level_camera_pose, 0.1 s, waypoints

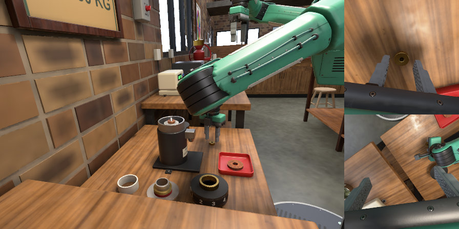R 295 -38 885, 0 100 0, -61 0 -79, 110. L 163 392 796, 1 100 1, 75 0 -66, 42. Camera 429, -2 32 95, 100 6 0
R574490471500600500439500421110 L541598449501600501575500434042

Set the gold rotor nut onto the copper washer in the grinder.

L541602449500600501575500434042
